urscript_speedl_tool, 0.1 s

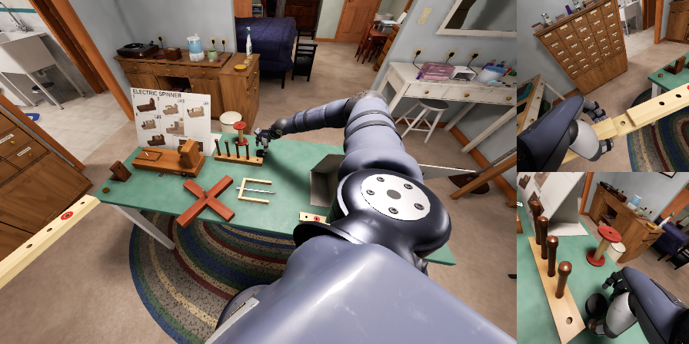R 12 604 663, -16 98 -8, -41 0 91, 41, tips 15 8 124, 15 85 125, 6 44 74, -10 40 66, -22 39 60. L -543 387 -5, 8 97 24, 96 -1 -28, 29, tips 13 -23 124, 22 -67 125, 4 -67 125, -10 -43 56, -22 -42 51. Base. Head -44 50. Camera 654, 0 77 64, 100 0 0

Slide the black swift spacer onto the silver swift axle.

speedl(in_tool([-0.008, 0.012, 0.005, -0.04, -0.09, 0.05]), a=5) # right
rq_move(145) # right
set_thumb([0.000, 0.000, 0.000]) # right
set_index([0.000, 0.000, 0.000]) # right
set_middle([0.000, 0.000, 0.000]) # right
set_ring([0.000, 0.000, 0.000]) # right
set_little([0.000, 0.000, 0.000]) # right
speedl(in_tool([0.000, 0.000, 0.000, 0.00, 0.00, 0.00]), a=5) # left
rq_move(217) # left
set_thumb([0.000, 0.000, 0.000]) # left
set_index([0.000, 0.000, 0.000]) # left
set_middle([0.000, 0.000, 0.000]) # left
set_ring([0.000, 0.000, 0.000]) # left
set_little([0.000, 0.000, 0.000]) # left
set_base([0.000, 0.000, 0.00])
set_head([0.00, 0.00])
